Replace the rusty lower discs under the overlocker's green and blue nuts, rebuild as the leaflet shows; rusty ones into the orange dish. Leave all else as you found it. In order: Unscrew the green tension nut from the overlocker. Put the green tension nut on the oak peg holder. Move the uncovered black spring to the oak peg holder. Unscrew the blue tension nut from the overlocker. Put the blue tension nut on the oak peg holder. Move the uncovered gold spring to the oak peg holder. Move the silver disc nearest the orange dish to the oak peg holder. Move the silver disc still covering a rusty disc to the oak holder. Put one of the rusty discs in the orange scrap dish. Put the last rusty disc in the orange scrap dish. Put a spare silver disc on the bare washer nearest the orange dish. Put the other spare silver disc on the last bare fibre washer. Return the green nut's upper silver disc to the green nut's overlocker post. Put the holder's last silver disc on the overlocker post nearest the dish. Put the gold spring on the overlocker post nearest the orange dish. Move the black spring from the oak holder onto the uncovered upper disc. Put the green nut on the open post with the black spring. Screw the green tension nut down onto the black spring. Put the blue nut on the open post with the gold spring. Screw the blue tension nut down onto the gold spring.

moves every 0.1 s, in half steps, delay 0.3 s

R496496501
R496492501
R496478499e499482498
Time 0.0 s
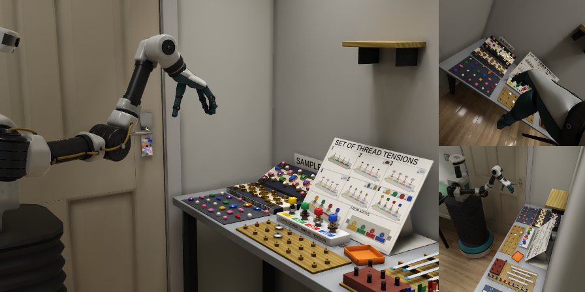C512 R474562667500600500583500555096t515488623i521606624m504606625r487607622l472604602e417577629

R496464499501500498500e497466495
R494448498e495452495
R494446500e498446493
R498448501e500446494
R498456501e498454493
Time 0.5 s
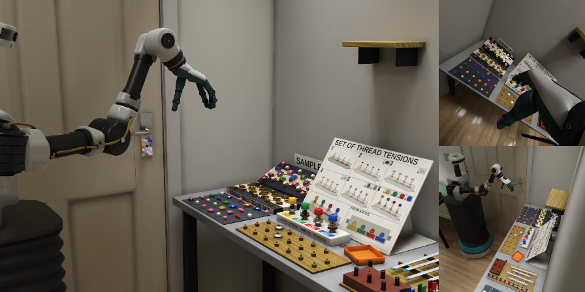C512 R474555667500600500583500555096t515488623i521606624m504606625r487607622l472604602e417571628

R498462501e497458495
R498460501e497458495
R498458499e499458496
R498462499e499460496
R498462501e499458496
